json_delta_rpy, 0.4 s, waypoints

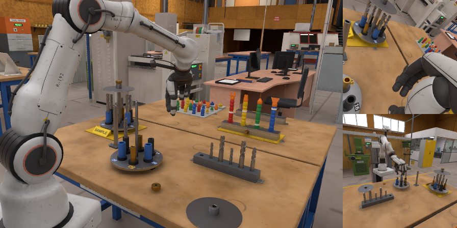R 673 -153 233, 0 1 -100, 91 40 0, 31, tips 22 40 176, 34 92 178, 9 92 178, -14 57 94, -30 55 84. Base. Camera -402 -498 539, 91 30 -28, 32 -95 3

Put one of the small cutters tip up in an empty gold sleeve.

{"arm": {"position": {"x": -2.0, "y": -139.2, "z": -80.2}, "rotation": {"roll": -0.5, "pitch": 0.7, "yaw": 2.2}, "grip": 0.23, "thumb": {"thumb_x": 0.1, "thumb_y": 0.1, "thumb_z": 0.0}, "middle": {"middle_x": 0.0, "middle_y": 0.6, "middle_z": -0.2}, "ring": {"ring_x": -0.1, "ring_y": 0.1, "ring_z": 0.0}, "little": {"little_x": 0.5, "little_y": -0.2, "little_z": 0.2}}, "base": {"forward": -0.1, "left": 0.0, "turn_left": 0.0}}
